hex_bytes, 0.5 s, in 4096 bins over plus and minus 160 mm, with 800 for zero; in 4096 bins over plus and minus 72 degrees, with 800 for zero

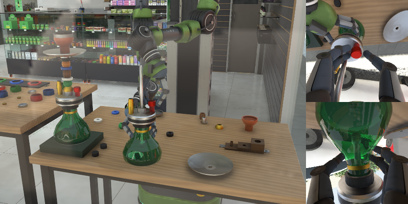R -45 475 1081, 21 46 -86, 97 -1 23, 61, tips 0 -37 145, 12 46 147, -12 36 146. L -3 350 1087, -8 98 -17, 88 -1 -48, 30, tips 0 24 146, 12 -23 147, -12 -23 147. Base. Camera 1277, 0 31 95, 100 0 0

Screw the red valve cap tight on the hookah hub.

800800800800800800A368008008008008008008008008007F97FF80A8317FC8D7F468007BE7F68008438028008577F6800800800
